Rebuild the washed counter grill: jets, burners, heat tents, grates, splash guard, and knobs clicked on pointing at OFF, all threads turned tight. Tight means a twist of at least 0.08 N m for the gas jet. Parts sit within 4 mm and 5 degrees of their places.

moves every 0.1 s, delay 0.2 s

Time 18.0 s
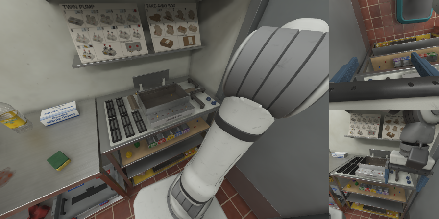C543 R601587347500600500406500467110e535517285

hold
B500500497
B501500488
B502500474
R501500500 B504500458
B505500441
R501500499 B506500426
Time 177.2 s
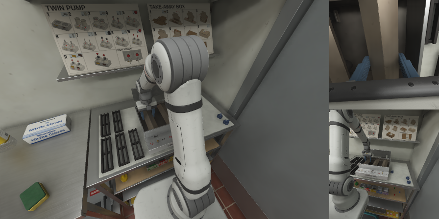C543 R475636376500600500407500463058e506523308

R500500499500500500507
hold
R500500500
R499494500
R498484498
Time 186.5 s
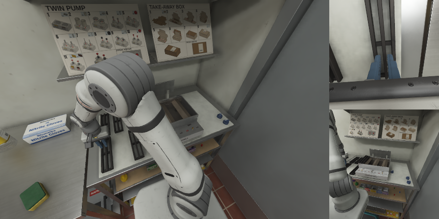C543 R417647332500600500407500463013e477529298

R501515500
R500509500
R500504500500500500487
hold
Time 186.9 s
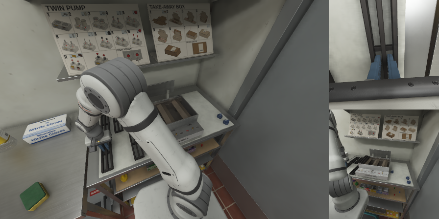C543 R417655332500600500407500463013e474531299

hold
hold
R501498500
R502491501
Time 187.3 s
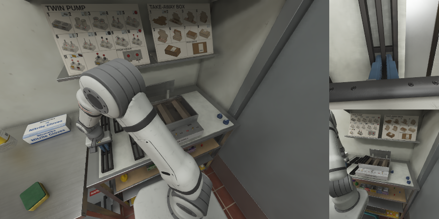C543 R417655332500600500407500463009e474531300

R504482503
R511470509
R520462515
R531458524
R538458529
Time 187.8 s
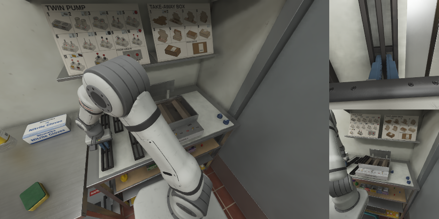C543 R420648334500600500407500463009e481527298

R543461533
R545464535
R547466536
R548468537
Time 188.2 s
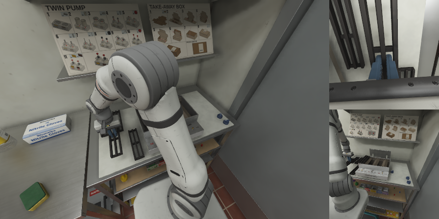C543 R433635344500600500407500463009e492522296

R549472537499501499500
R550478538
R551486539
R551492538
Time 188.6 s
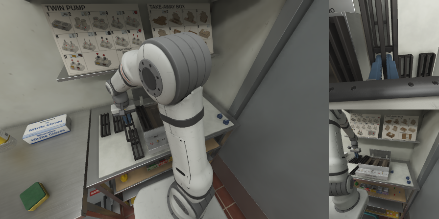C543 R455622359500600499407500464009e505519296

R546498534
R539502529500500500500
R529504522
R521503516501500500500
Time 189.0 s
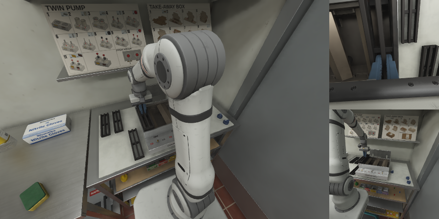C543 R472620372500600499407499464009e509519299

R511501508
hold
hold
hold
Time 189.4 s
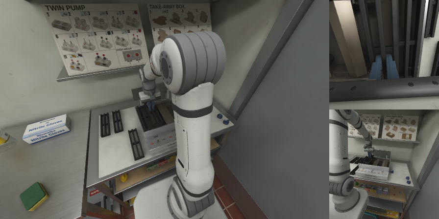C543 R481622379499600500407500464009e510520302

R501503500
R502508501499500500500
R502512501
R501512500
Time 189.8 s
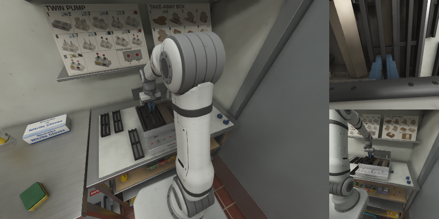C543 R481624379499600500407499464009e510520303

R500515500500500498500
R499516499
R498515499
hold
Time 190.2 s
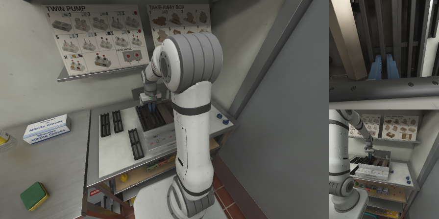C543 R481625380497600499407497464011e509521305

hold
hold
R497503499
R497495499
R497488499
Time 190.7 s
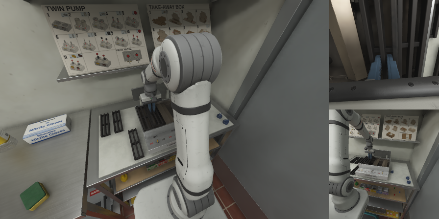C543 R481625380498600499407498464011e509521305

R499486499
R501486499
hold
hold
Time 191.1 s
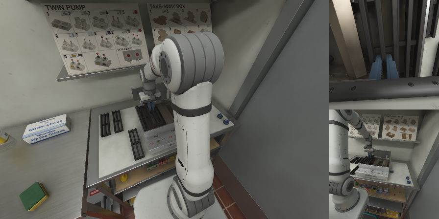C543 R481621379500600500407499464009e510520302

hold
hold
R500497499
R501498500
